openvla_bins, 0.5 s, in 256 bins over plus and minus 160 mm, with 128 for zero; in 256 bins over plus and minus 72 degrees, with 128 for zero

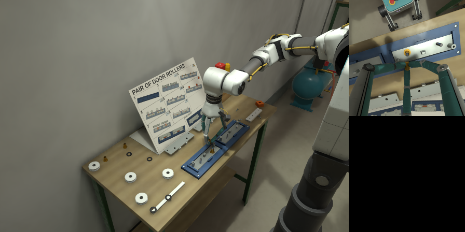R 148 104 1099, 0 80 59, -100 3 -3, 7, tips 0 -9 199, 9 5 199, -9 5 199. Base. Camera 801, -1 -80 -60

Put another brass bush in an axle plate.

180 106 159 128 128 128 0 128 128 128 128 128 128 128 128 128 128 128 128
